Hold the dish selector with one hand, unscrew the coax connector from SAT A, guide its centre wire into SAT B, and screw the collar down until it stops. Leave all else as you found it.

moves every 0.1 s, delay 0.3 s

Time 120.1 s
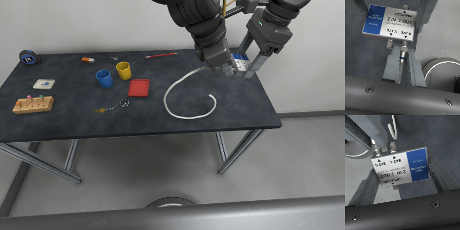C556 R553578348478598498494501600074e617506311 L542577342554582520500524403011e443508321

L501497502540508502500
L501497501529506501500
L501498501516504501500
hold
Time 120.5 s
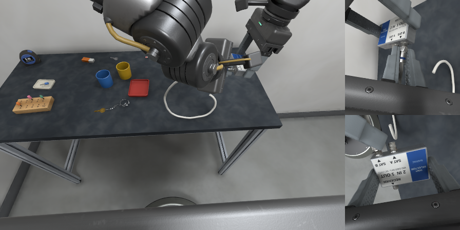C556 R552578348479598498494501600074e617505311 L542576343558551563486583446011e451501316

hold
hold
L500500499500500499510
L500500499500500499508
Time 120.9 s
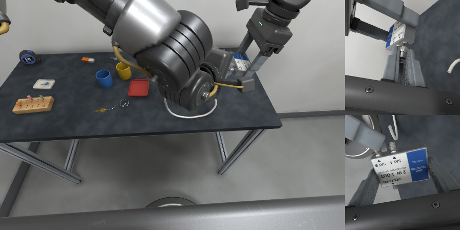C556 R553578348478598498494501600074e617505311 L542575343561539569483592464011e457502315

hold
L500500500
L500500500497499500500e499496498
L499500500489498500500e493493498
L499501499478496499500
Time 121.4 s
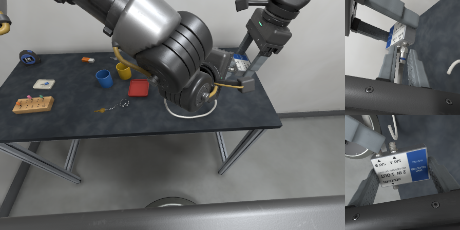C556 R552578348479598499495500600074e617505311 L542575343561538569483592464019e457503315

L499501499466493498500
L498502498455491498500
L496501497446489498500
L496501496441488498500
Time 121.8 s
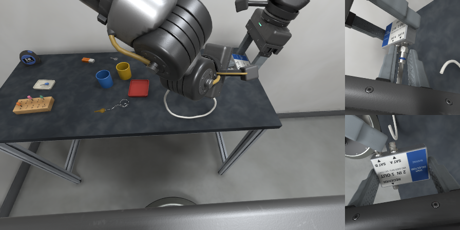C556 R552579348478598499495500600074e617506311 L542576343559551563486583446019e454501315

L497501496439488497500
L500500496438488497500
L501501496437488497500
L503500496437488497500
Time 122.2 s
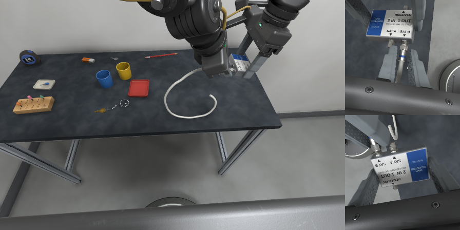C556 R552579348479598499495500600074e617506311 L541576342554581521500525403019e444505319

L504500495438488497500
L504498496438488497500
L502498496439488497500
L501498497440488497500
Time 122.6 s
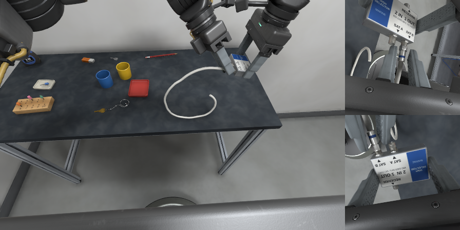C556 R552579348479598499495500600074e617506311 L542576340561566456517435426019e447528328

L501498498445489497500
L501498500453491497500
L500498500465493498500
L500499499476495499482
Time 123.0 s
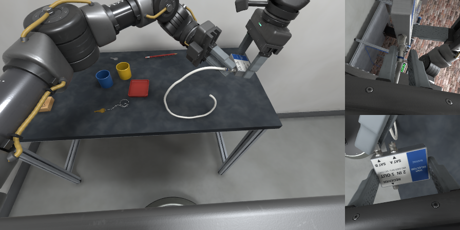C556 R552579348478598499495500600074e617506311 L542575339571522433520403490019e450547330

hold
hold
L500499500500500500500
L500500500503501500500
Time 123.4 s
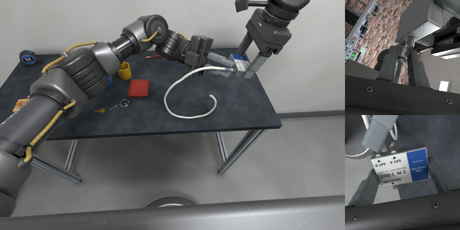C556 R552579348478598499495500600074e617506311 L542574340577490437517408535015e448569329

L500500499511502500500
L500501499522504500500
L500501499534507501500
L500502499545509502500
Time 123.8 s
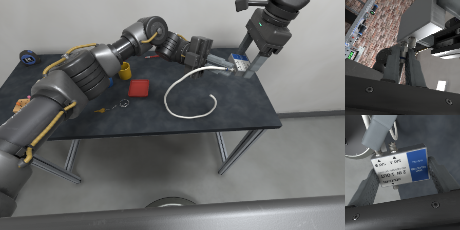C556 R552579348478598499495500600074e617506311 L542574340577492437518407533011e448570328

L500502499553511503500
L500503500557512503500
L499503501559512502500
L499502502560512502500
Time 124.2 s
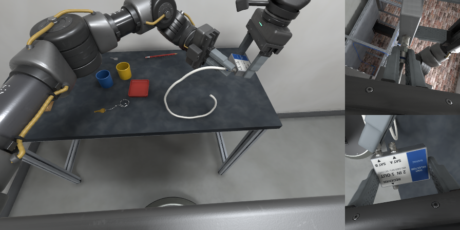C556 R553579348478597498494501600074e617506311 L542575339568534435521406472011e449544330

L499501503560512502500e485448486
L499500503558512502500
L500500503554511502500
L500499503548510502500
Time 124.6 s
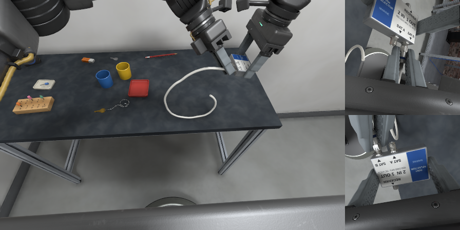C556 R553578348478597498494501600074e618506311 L542577340558577473513459410011e445520325

L500498503542509502500
L500498502537509502500
L501498501532507502500
L501498501528506501500
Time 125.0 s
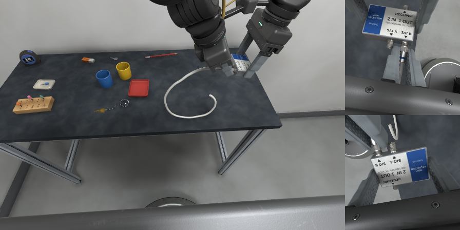C556 R552578348478598498494501600074e617506311 L542577342555582517501520402011e443508321

L501498501524505501500
L501498501521505501500
L501498501518504501500
L501498500515503500500
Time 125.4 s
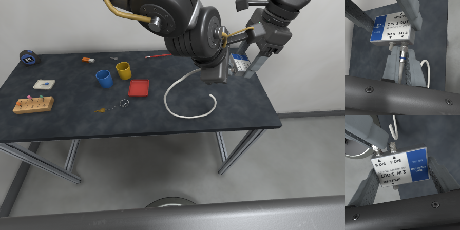C556 R552578348478598499494500600074e617506311 L542576342556568548491562422011e448501316

hold
L500499500503501500500
hold
hold
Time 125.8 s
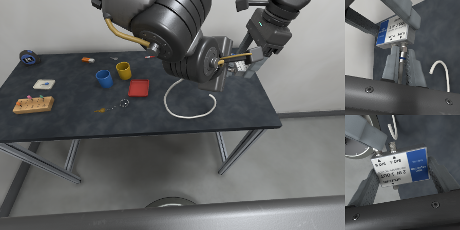C556 R552578348478598499494500600074e617506311 L542576342558557558488576437012e451501316

L500499500500500500510
L500499500500500500509
hold
hold
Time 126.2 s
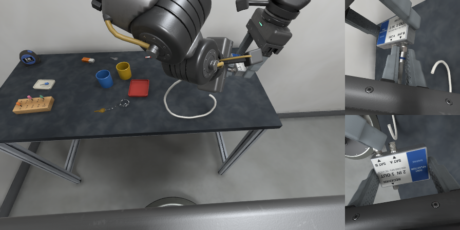C556 R552578348478598499495500600074e617506311 L542576342558558558487576436012e451501316

hold
L498499498
L496497496
L492492492499500499500
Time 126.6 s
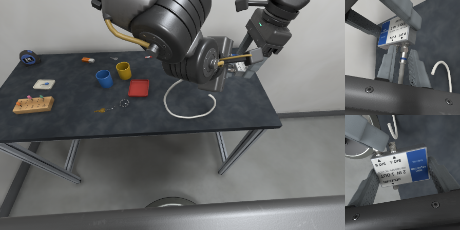C556 R552579348479598498495500600074e617506311 L542576343558558558487576437021e451501316

L487487489496499498500e487485492
L480480485492498498500
L474474482487497498500
L467472482485497499500
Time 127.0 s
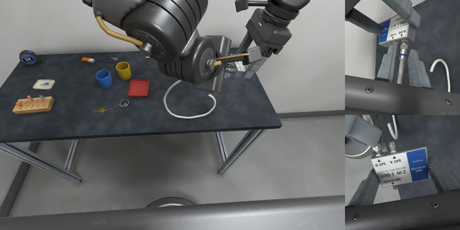C556 R552579348478598498495500600074e617506311 L540574341558558557488576436021e449499315

L459473485485498499500
L451478489489499500500
L444482492493499500500e435495481
R499499502500498499500 L440486494e434499478
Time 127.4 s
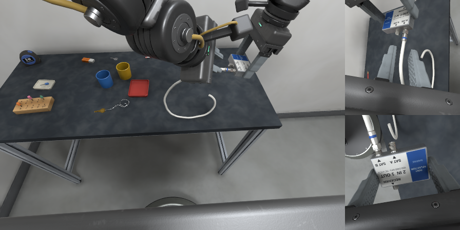C556 R552579348478598499495500600074e617506311 L529564334557565549493564424021e437491310

R498498504501495499500 L438488495e432505476
R496496508502489498500 L442490496e436509476
R494495512504485497500 L449492498e445511476
R493494516505480496500 L462494499e460510480
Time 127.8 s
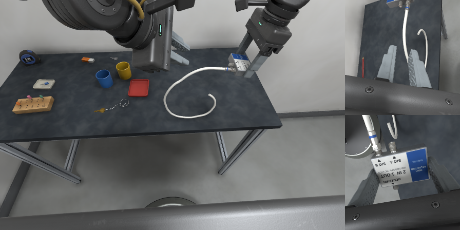C556 R552578349479598498493500600074e617505311 L507557331557569545494558419021e412488303

R492493519505477495500 L475496499e473508486
R492493521505474495500 L487498499e486504492
R492493522506474495500
R492493522506474495500
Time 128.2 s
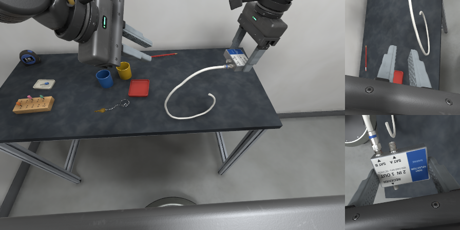C556 R550576355485599499466496594074e607501314 L488553330557569545494558419021e388493292

R491492522506475495500
R491492521506474495500
R491492522506474494500
R491493522506474494500
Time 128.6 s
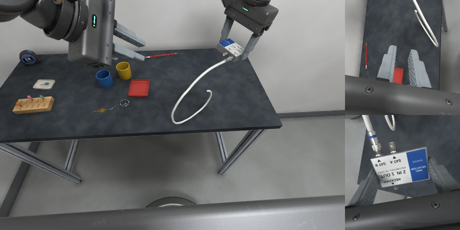C556 R547574363491600502438493578074e598498316 L487553330557569544494558419021e386494292

R490494522506474495500e471491500
R490495522506474495500
R491496522506474495500
R491497522506474495500e480502505
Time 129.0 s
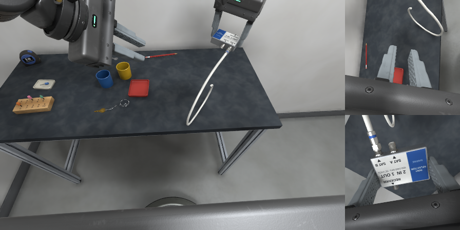C556 R542571373497600508412494547074e584493318 L487553330557569544494558419021e387493292

R491498522506474495500e483505507
R490499522506474495500e484505506
R490498523506474495500e485506506
R490498522506474495500e487507506
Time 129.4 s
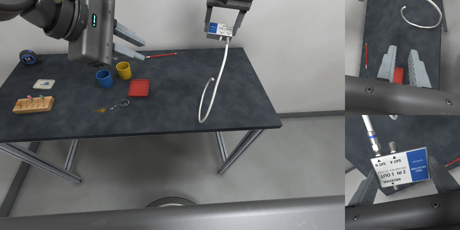C556 R539570381500599515401498512074e575493319 L487553330557569544494558419021e387493292

R489498522506474495500e488510508
R490498522506474494500e488509507
R490499522506474495500e489509507
R490499522506474495500e489509506
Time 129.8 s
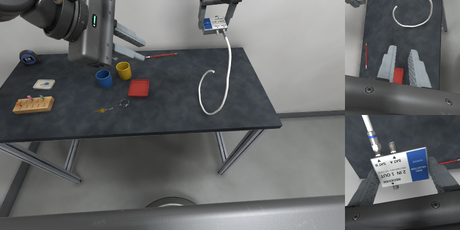C556 R535569389500598522402505481074e571495321 L487553330557569544494558419021e387493292

R489498522506474495500e490511507
R489498522506474495500e488510507
R489498522506474495500e489509506
R490500521506475495500e489511507
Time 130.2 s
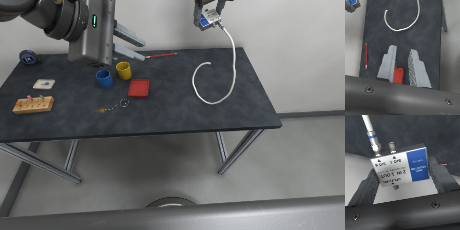C556 R531569398498596529416514448074e566499323 L487553330557569544494558419021e387493292

R489500520506476495500
R491505517505479496500
R493511514504483496500e496514507
R495520508502489497500
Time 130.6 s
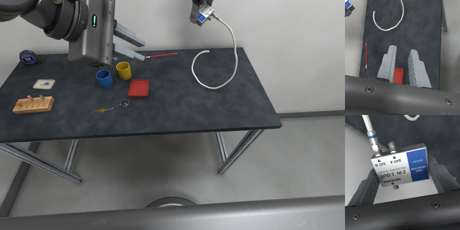C556 R526569408493593536443525422074e560504326 L487553330557569544494558419021e386493291

R496528502500494499500
R496532494498498499500
R494534487496499499500
R492534480494500498500
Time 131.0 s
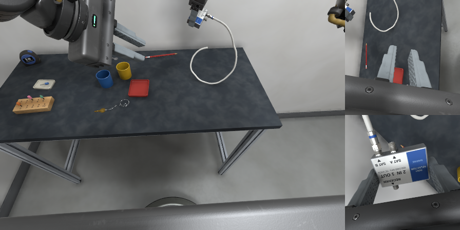C556 R524576412490592537459530414074e560510329 L487553330557569544494558419021e387493291

R490534476492500497500
R489536474491500497500
R490537476490500497500
R492540480490500497500
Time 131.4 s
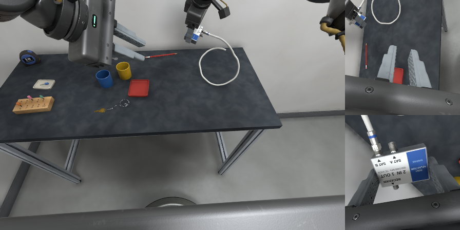C556 R521590405492595530460525412074e560515332 L487553330557569544494558419021e386494292

R494543485490500497500
R496546489490500497500
R497547492490500497500e471543505
R498546494491500497500
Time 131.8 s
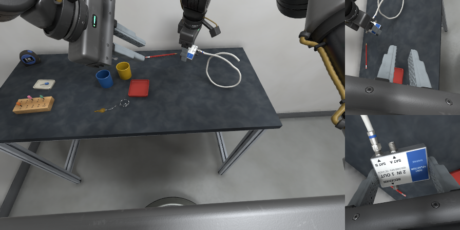C556 R517606397497599517461514409074e554523334 L487553330557569544494558419021e386494292

R498544495492500497500
R499536497494500498500
R499529497496500499500
R500521499
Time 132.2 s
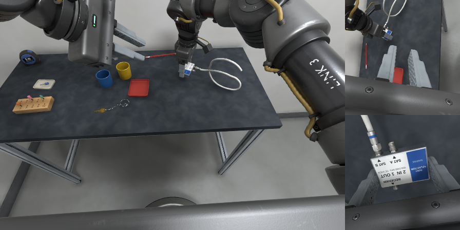C556 R516624394501600503461503408074e542540335 L487553330557569544494558419021e387493291

R500516500
R500509501500500500500
R500505500
R500502500
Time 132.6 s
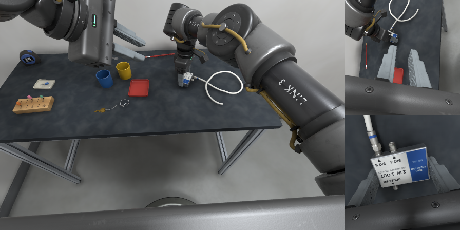C556 R516634393502600499461500408074e537550334 L487553330557569544494558419021e386493291

hold
hold
hold
hold
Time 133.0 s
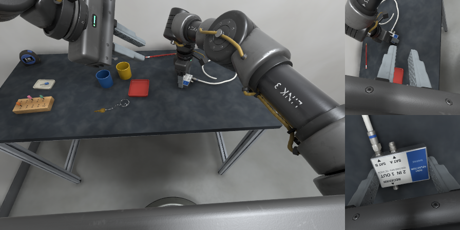C556 R516635393503600499461500408074e536551333 L487553330557569544494558419021e387493292

R500500500500500500526
hold
hold
hold
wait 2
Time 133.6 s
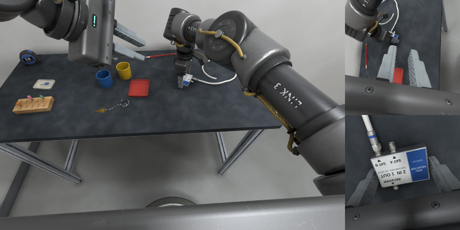C556 R516635393503600499461500408085e536552333 L487553330557569544494558419021e386493292

R500498499
R500495499
R500488500
R500481500
R500473500
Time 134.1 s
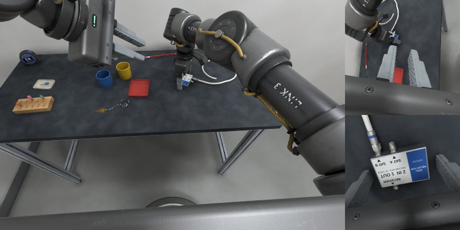C556 R516635393503600499461500408100e536551333 L487553330557569544494558419021e387493292

R500467500
R500465500
R500468499
R500474499
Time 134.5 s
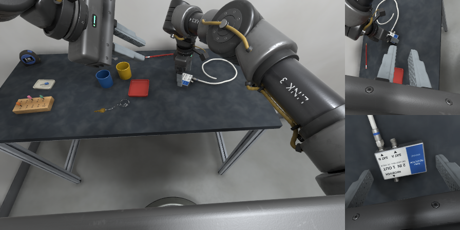C556 R516629393503600499461500408100e537546334 L487553330557569544494558419021e387493292

R501481500
R501488500
hold
hold
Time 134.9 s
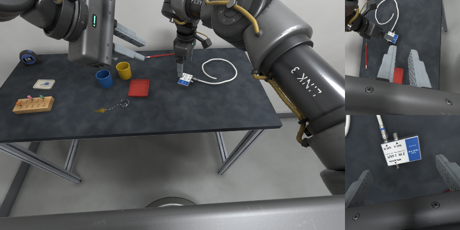C556 R516616393502600499461500408100e537537333 L487553330557569544494558419021e386493292

hold
hold
hold
hold
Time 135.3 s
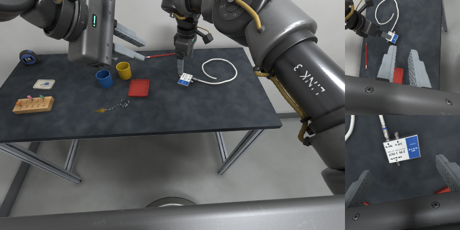C556 R516613393503600499461500408100e537535332 L487553330557569544494558419021e386493292

hold
hold
hold
hold
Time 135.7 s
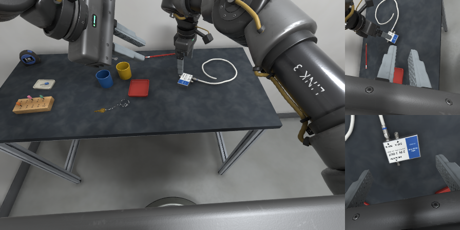C556 R516613393503600499461500408100e537535332 L487553330557569544494558419021e386493292

hold
hold
hold
hold
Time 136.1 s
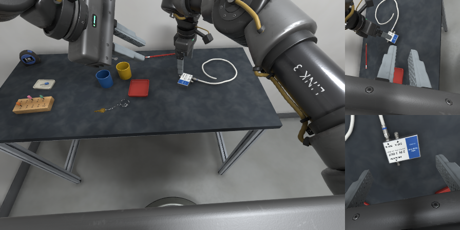C556 R516613393503600499461500408100e537535332 L487553330557569544494558419021e386493292

hold
hold
hold
hold
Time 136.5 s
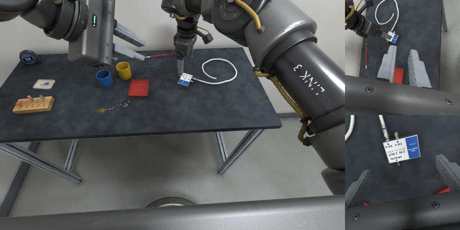C556 R516613393503600499461500408100e537535332 L487553330557569544494558419021e386493292

done
